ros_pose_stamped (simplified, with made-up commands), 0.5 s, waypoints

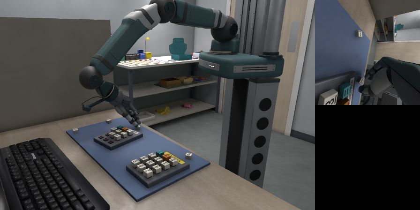R 485 188 37, -55 36 -75, -40 -91 -14, 13, tips 15 27 125, 16 66 126, 6 43 74. Camera 586 1008 365, -21 -93 -30, -98 22 0
pose: {position: {x: 0.4854, y: 0.1884, z: 0.0370}, orientation: {x: -0.921, y: 0.168, z: 0.325, w: 0.134}}
gripper: {position: 0.0130}
thumb: {thumb_x: 0.0150, thumb_y: 0.0268, thumb_z: 0.1250}
index: {index_x: 0.0156, index_y: 0.0663, index_z: 0.1256}
middle: {middle_x: 0.0062, middle_y: 0.0434, middle_z: 0.0744}

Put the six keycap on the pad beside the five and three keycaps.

pose: {position: {x: 0.4853, y: 0.1886, z: 0.0258}, orientation: {x: -0.921, y: 0.168, z: 0.324, w: 0.134}}
thumb: {thumb_x: 0.0152, thumb_y: 0.0273, thumb_z: 0.1249}
index: {index_x: 0.0155, index_y: 0.0660, index_z: 0.1256}
middle: {middle_x: 0.0062, middle_y: 0.0435, middle_z: 0.0736}
